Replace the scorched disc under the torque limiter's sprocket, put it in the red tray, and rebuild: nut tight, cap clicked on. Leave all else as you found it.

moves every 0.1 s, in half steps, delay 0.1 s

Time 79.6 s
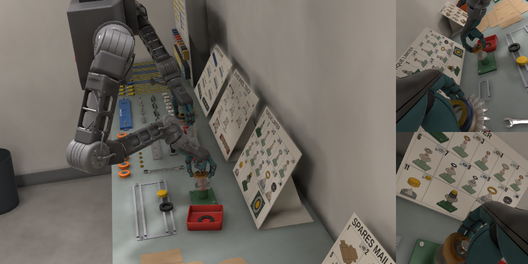C524 R484725661500600501599500485051t515513625i524580625m506580625r490543556e407663590 L469704739500600500443500582082t515502625i523406625m506404626r490457556e420608827

R500500500500448500500
R500500500500470500500
R500500500
hold
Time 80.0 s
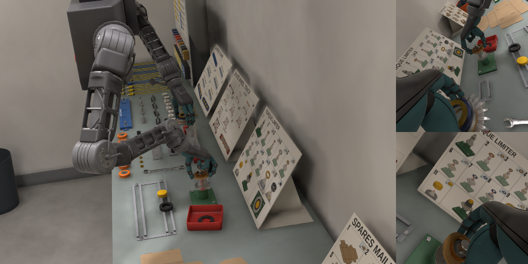C524 R485725661500600500598500520051t515513625i524580625m506579625r490543556e415659579 L469704739500600499443501582082t515502625i523406625m506404626r490457556e420608827

hold
R500502500500486500500
R500506500500474500500e535484469
R501510497500466500500
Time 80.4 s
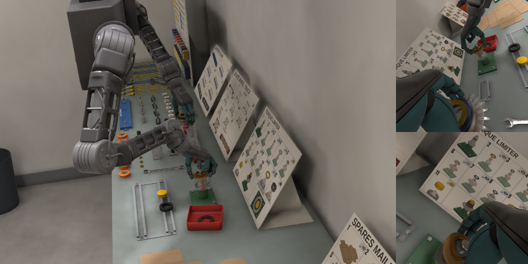C524 R484726661500600500597500524051t515513625i524580625m506579625r490543556e416658577 L469704739500600499443500582082t515502625i523406625m506404626r490457556e420608827

R502512499500466500500
R502516499500468500500
R502520499500474500500
R500522500500494500500
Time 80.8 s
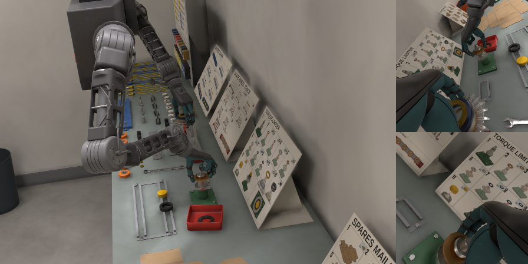C524 R484728661500600500589500546051t515514625i524580625m506579625r490543556e424654571 L469704739500600499443500582082t515502625i523406625m506404626r490457556e420608827

R500524500500516500500
R500522500500530500500
R500518500500534500500
R500514500500534500500
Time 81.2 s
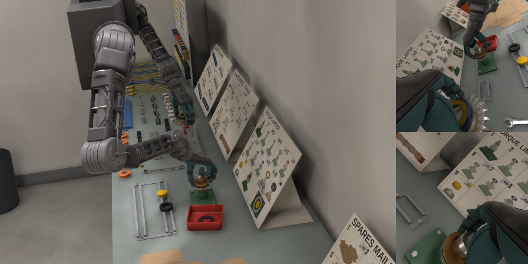C524 R484733661500600500591500541051t515513625i524580625m506579625r490543556e421656574 L469704739500600499443500582082t515502625i523406625m506404626r490457556e420608827

R500510500500532500500
R500504500500520500500
hold
hold
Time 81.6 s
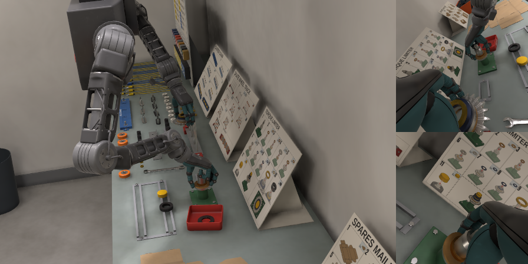C524 R484735661499600501598500521051t515513625i524580625m506579625r490543556e414660581 L469704739500600499443500582082t515502625i523406625m506404626r490457556e420608827

hold
Rt501513498i500494499m499494499
Rt500504500i500498500m500498500
Rt500499500i500501500m500501500
Rt500497500i500503500m501503500
Rt500495500i500505500m500505500 Lt503452494i497529499
Rt500493500i500507500m500507500r500498504
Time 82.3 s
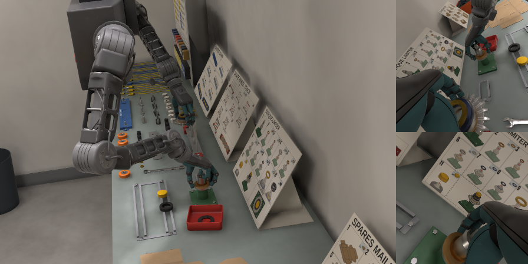C524 R484735661500600500598500521055t515511625i524582625m506581625r490543556e414660581 L469704739500600499443500582082t515502625i523406625m506404626r490457556e420608827

Rt500495500i500504500m500505500r500499505
Rt500498500r500499505
R500498500r500499505
R500482500r500499505
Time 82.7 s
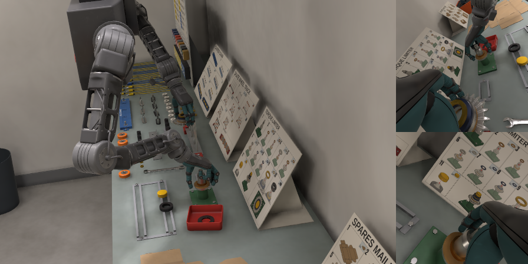C524 R484735661500600500598500521067t515506625i524587625m506587625r490542561e414660581 L469704739500600499443500582082t515502625i523406625m506404626r490457556e420608827

R500462500r500499504
R501442502e504490483
R500428500e506488480
R492424498500494500500e507480470
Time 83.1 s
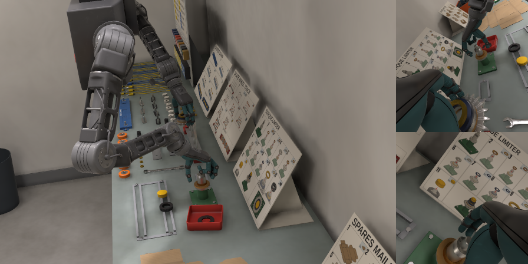C524 R484726661500600500598500521067t515506625i524587625m507588625r490540566e414659579 L469704739500600499443500582082t515502625i523406625m506404626r490457556e420608827

R478432490500484500500
R451460481500462500500
R428490472500444500500 L501498497
R414510464498432501500 L503498482
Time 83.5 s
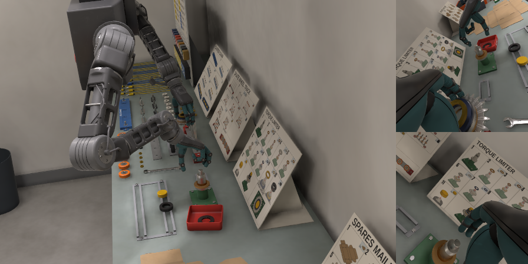C524 R478715658500600500592500539067t515506625i524587625m507588625r490540566e416652570 L469704739500600499443501582082t515502625i523406625m506404626r490457556e420608827

R412518465500432500500 L506498468
R419534468500440500500 L511500446e554528485
R425552471501450502500 L515502429e571540477
R443568476501464502500 L519502413
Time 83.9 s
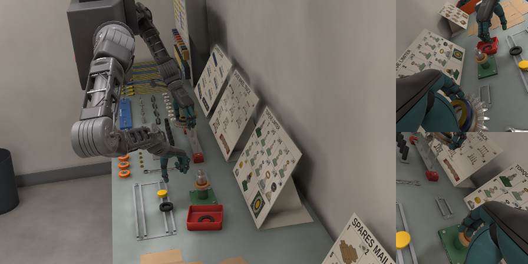C524 R460720651500600500566500575067t515506625i524587625m507588625r490540566e424633554 L470704731500600499443500582082t515502625i523406625m506404626r490457556e426612826

R458572481500476500500 L521502400
R469560488500486500500 L519504394
R479542492500490500500 L522504392
R492522495 L522504392
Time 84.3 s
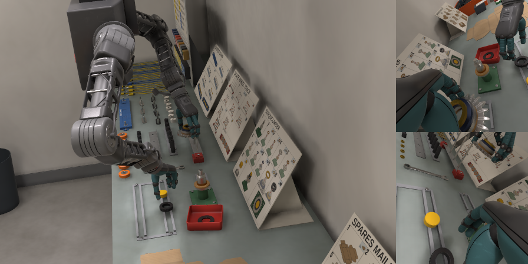C524 R451733648500600500553500585067t515506625i524587625m507588625r490540566e424633554 L474706710500600500443500582082t515502625i523406625m506404626r490457556e443625817

R499508498 L522502392e575554416
L521502393e570548412
R500500500 L524502394e561544408
L521504393e551540405
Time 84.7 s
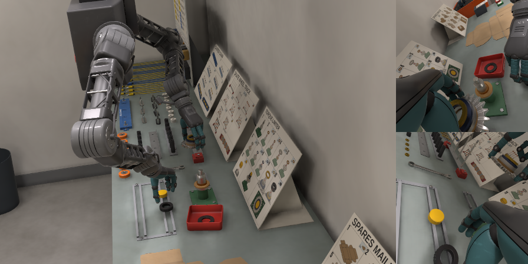C524 R451735648500600500552500586067t515506625i524587625m507588625r490540566e423634554 L479707688500600500443500582082t515502625i523406625m506404626r490457556e458637799

L520504396e544534404
L519504406e534528411
L517510421e524522424
L510520444e512518443
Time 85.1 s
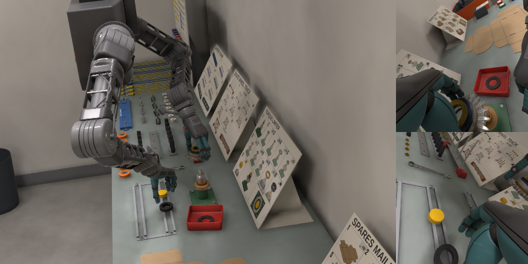C524 R450735647500600500552500586067t515506625i524587625m507588625r490540566e423634554 L483709667500600500443500582082t515502625i523406625m506404626r490457556e468645780

L507532465e500518462
L502540485e494518478
L501544494e490516487
L500540500
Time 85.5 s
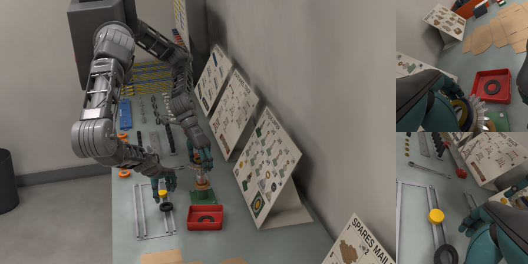C524 R450735648500600500552500586067t515506625i524587625m507588625r490540566e423634554 L484716661500600500443500582082t515502625i523406625m506404626r490457556e468648771

L502530499
L500516500
L500504500
hold
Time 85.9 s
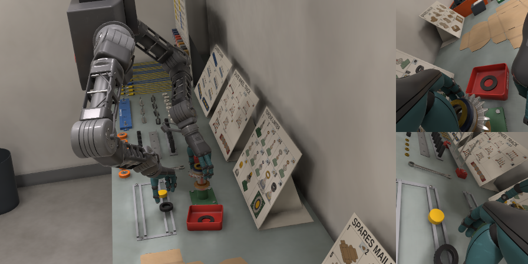C524 R450735648500600500552500586067t515506625i524587625m507588625r490540566e423634554 L484722661500600500444500583082t515502625i523406625m506404626r490457556e466651769

hold
L502498499503500493500
L501498497505498490500
L498502497505490492500
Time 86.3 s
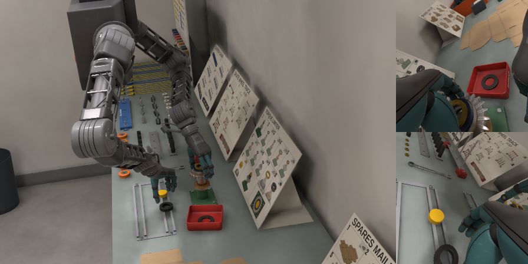C524 R450735648500600500552500586067t515506625i524587625m507588625r490540566e423634554 L484723661503600501443501582082t515502625i523406625m506404626r490457556e466651769

L499504498502480496500
L501506502500480500500
L500506500500486500500
L501504502
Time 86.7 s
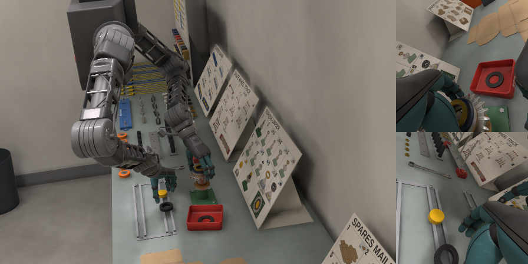C524 R450735648500600500552500586067t515506625i524587625m507588625r490540566e423634554 L484724661505600503434501575082t515502625i523406625m506404626r490457556e463655767

L499504498500504500500
L502502499500514500500
L502502499500520500500
L500504500500524500500e523478507
